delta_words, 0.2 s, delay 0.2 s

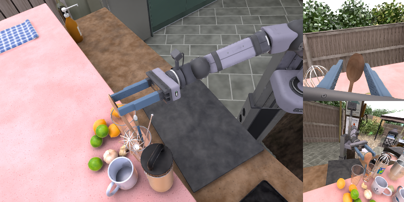R -137 459 322, -89 -4 -46, -45 27 85, 60. Camera 928, -8 81 58, 100 10 0

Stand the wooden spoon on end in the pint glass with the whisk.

R right 5 away 3 tipaway 0
